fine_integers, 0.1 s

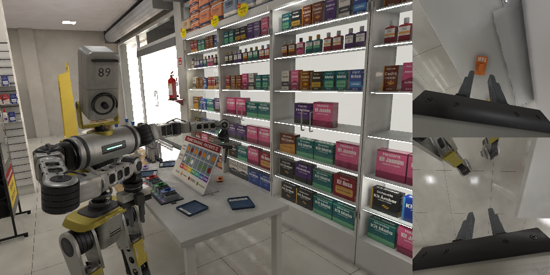R 266 -68 101, 0 0 -100, 26 96 0, 32. L 228 651 123, -6 -13 -99, -89 -44 12, 32. Base. Camera 983 -721 589, -52 83 -20, 85 52 -5
26593,-6821,10114,-4165,-31120,20,3190,22752,65131,12349,25462,-15777,247,3195,0,0,0

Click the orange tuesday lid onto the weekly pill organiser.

26626,-6828,10102,-4163,-31117,21,3190,21610,65873,11908,25838,-15157,68,3195,1,-7,-3
